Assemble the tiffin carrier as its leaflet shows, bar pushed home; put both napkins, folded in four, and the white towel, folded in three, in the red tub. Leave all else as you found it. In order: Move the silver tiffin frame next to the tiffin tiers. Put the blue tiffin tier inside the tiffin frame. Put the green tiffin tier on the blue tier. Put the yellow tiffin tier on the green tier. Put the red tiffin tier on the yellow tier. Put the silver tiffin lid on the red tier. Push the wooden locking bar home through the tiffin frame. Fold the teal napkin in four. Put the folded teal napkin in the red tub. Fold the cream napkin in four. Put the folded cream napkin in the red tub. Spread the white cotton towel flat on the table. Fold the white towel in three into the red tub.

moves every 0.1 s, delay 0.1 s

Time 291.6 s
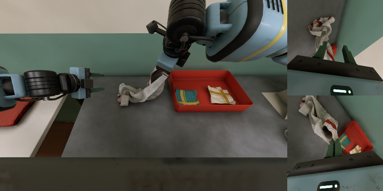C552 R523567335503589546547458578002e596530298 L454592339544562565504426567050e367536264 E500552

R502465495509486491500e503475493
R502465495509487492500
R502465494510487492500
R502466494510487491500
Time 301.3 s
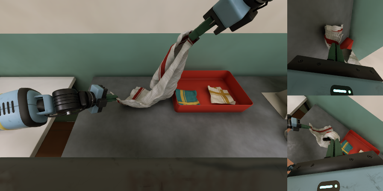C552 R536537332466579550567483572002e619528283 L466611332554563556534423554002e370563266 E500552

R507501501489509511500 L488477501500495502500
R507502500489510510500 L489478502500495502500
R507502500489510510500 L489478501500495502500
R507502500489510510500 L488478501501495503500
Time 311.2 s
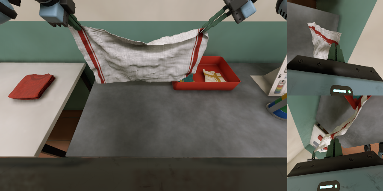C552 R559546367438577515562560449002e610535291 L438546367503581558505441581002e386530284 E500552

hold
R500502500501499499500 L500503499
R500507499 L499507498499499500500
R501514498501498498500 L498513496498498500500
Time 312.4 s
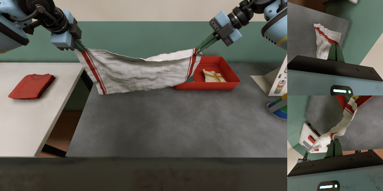C552 R559566362443582510573555460002e615544288 L436565359500587549500451587002e382537282 E500552

R500511478501495497500 L500512478495500500500
R500509475501496497500 L500509476495500500500
R500507474501495497500 L500508474495500500500
R500508473501495497500 L500508473495500500500
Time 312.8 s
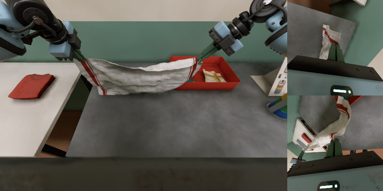C552 R559571352447584509578553466002e621546283 L436570349500590543500457590002e379539279 E500552

R500509472500495497500 L500509472495500500500e490498489
R500511472500496498500 L500511472496500500500e490501489
R500513471501496498500 L500513471497500500500e489504488
R500516471501496498500 L500516471496500500500e490505489
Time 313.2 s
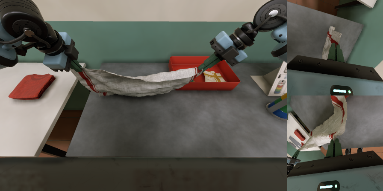C552 R559576338450586506582550473002e629549274 L436576335500593537500463593002e373541274 E500552

R500515472500496498500 L500515472496500500500
R500516473500497498500 L500516473496500500500
R500517473501497498500 L500518473497500500500
R500519474501496498500 L500520474497500500500
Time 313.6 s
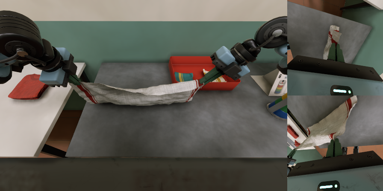C552 R559582328452588505585548477002e633550269 L436581325500595532500468595002e371542270 E500552

R500520475500496498500e509501485 L500521476496500500500
R500522476500496497500 L500522477496500500500
R500523478501496497500 L500523478496500500500
R500524478501496498500 L500524478496500500500
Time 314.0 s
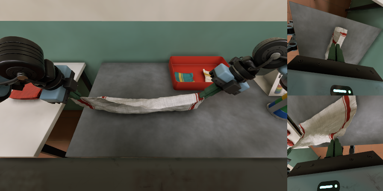C552 R559591317455589503588544482002e637551262 L436590314500596528500472596002e368545266 E500552

R500523478501496498500 L500524478496500500500
R500523478501496498500 L500523479496500500500
R500523479501497498500 L499523480496500500500
R500522482501497498500 L500522482497500500500
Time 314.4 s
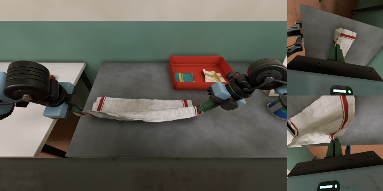C552 R559602307458591502590542488002e640554255 L436602304500598521500479598002e365550262 E500552

R500520485500497498500 L500520484498500500500
R501519486500498498500 L500519486498500500500
R500518487501498499500 L500519487e498503495
R500518487501498499500 L500519487498500500500
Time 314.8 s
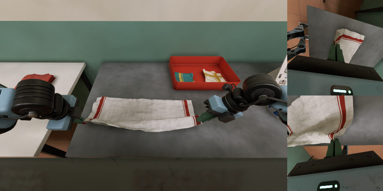C552 R559610301460592502591540491002e641555253 L436610298500598519500481598002e365553260 E500552

R500518487500498499500 L500518487498500499500
R500519487500498498500 L500520487498500500500
R500519487 L500519488498500500500
R500519487501498499500 L500519488
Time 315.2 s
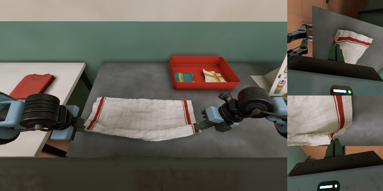C552 R559620295462593501593538495002e642557250 L436619292500599516500484599002e364556258 E500552

R500518489501498499500 L500518488498500500500
R500517490 L500516490
R500515492500499499500 L500515492499500500500
R500514492500498499500 L500514492
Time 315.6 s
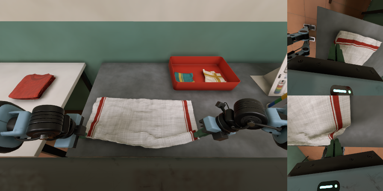C552 R559626291463593501593537496002e642559249 L436626288500599514499486599002e364559257 E500552

R500514492 L499514493499500500500
R500514493501499499500 L500514493
R500514493501499499500 L500514493499500500500
R500513493 L500514493
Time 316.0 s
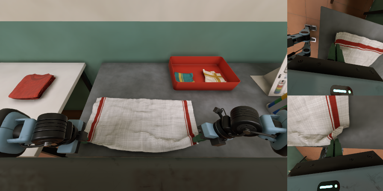C552 R559633288465594501594535499002e642561248 L436632285500599513499487599002e364561256 E500552

R500513494500499499500 L500513494499500500500
R500511495 L500511495
R500507497 L500507497499500500500
R500504498 L500504497
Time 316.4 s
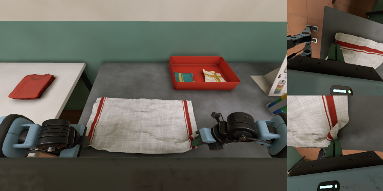C552 R559638286465594501594535500002e641563248 L436637283500599511499489599002e364564255 E500552

hold
L500500500
hold
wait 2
R501500499500499498500e499498504 L500500499499500500507
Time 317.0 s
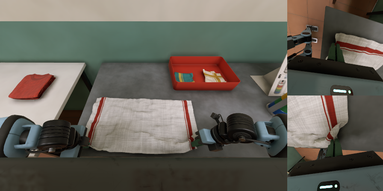C552 R559638285465594500594535500002e641563248 L436638282500599511499489599002e365564255 E500552

R501500499500499496500 L500501498497501500523
R500500498500500493500 L499500497494501500500
R499501496500500490500 L499496497492500500509
R499501496500499488500 L500489498491500500500e501491507
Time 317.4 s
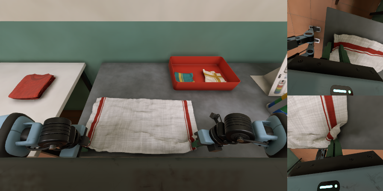C552 R559638284475597500597525500002e640564252 L436637281500600503500497600028e365564256 E500552

R500501497500500487500 L500482500491500500503
R500501497500500487500 L501480504492501500500
R500501496500500487500 L502481508494502500503
R500501497500500490500 L503483514498504500500
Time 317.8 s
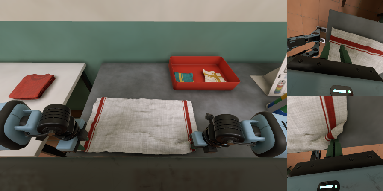C552 R559639283491600500600509500002e636568258 L436630282500600492501508600034e365560259 E500552

R500502498500500493500 L504486520502506500500
R500504498 L505487523504506500500
R500504499 L505487523504506499505
R501504500 L505488522503506499500
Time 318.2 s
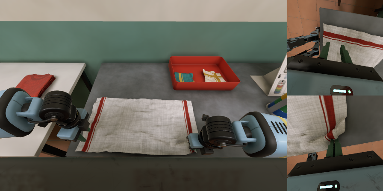C552 R559640282500600500600500500002e632571262 L438624291500600495509505599039e367558263 E500552

R500504500 L504489520503506500500
L503492516503504500500
R500501499 L502495510502502500500
L501498504501501500500
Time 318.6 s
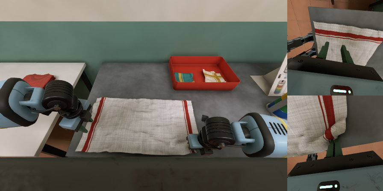C552 R559641282500600500600500500002e632571262 L439620299500600499517501599039e370557267 E500552

R500501500 L501499501
hold
hold
R502501499500500499510
R504501499500500499513
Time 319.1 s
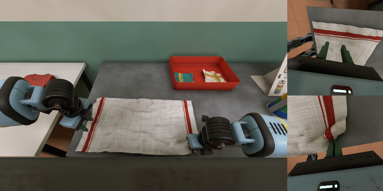C552 R559641282500600500600500500002e632571262 L440620299500600500517500598039e370557268 E500552

R504501498
R504500498500500500507
R504500498
R504501499500500500507
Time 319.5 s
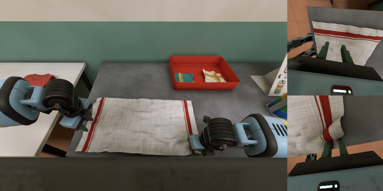C552 R561641281500600500600500500022e633571261 L440620299500600500517500598039e370557268 E500552

R504501499
R505500499500500500507
R505500498
R504501498500500500506
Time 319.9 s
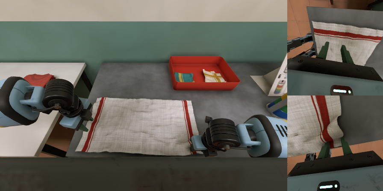C552 R563641281500600500600500500036e635570259 L440620299500600500517500598039e370557268 E500552

R503501499
R504500499
hold
hold
